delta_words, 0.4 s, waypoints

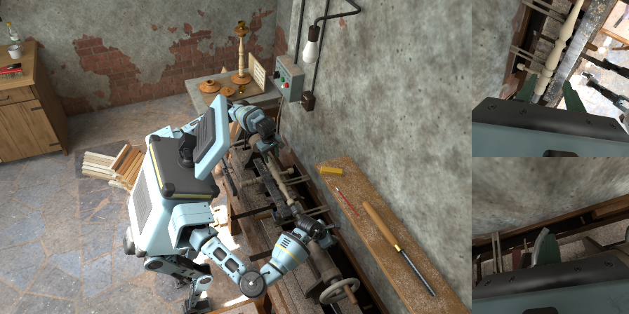R 408 1386 829, 63 76 15, 23 0 -97, 0. L 167 1302 1238, 20 98 -1, -86 17 -49, 51. Base. Camera 2450, 0 72 69, 100 1 0

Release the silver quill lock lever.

R right 5 down 7 away 26 tipaway 0 L right 30 down 48 near 41 tipaway 1 cw 9 tipleft 9 B500500499
